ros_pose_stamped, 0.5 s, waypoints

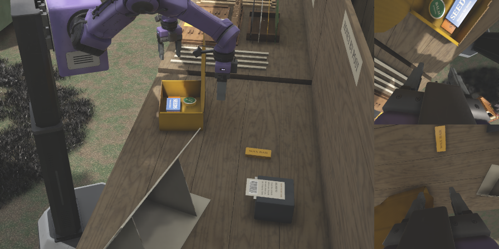R 470 -358 226, -1 1 -100, -42 -91 0, 62. L 422 92 162, 0 0 -100, -100 -6 0, 64. Base. Camera -69 -1600 1011, 26 78 -56, 95 -32 0
right_pose: {position: {x: 0.4704, y: -0.3579, z: 0.2256}, orientation: {x: -0.977, y: 0.214, z: 0.004, w: 0.002}}
right_gripper: {position: 0.0623}
left_pose: {position: {x: 0.4221, y: 0.0923, z: 0.1624}, orientation: {x: -0.729, y: 0.685, z: 0.000, w: 0.003}}
left_gripper: {position: 0.0639}
base: {forward: 0.0000, left: 0.0000, turn_left: 0.000}

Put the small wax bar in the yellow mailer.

right_pose: {position: {x: 0.5821, y: -0.4590, z: 0.0910}, orientation: {x: -0.969, y: 0.245, z: 0.001, w: -0.001}}
left_pose: {position: {x: 0.4223, y: 0.0924, z: 0.1621}, orientation: {x: -0.729, y: 0.685, z: 0.000, w: 0.003}}
base: {forward: -0.0002, left: 0.0000, turn_left: 0.000}
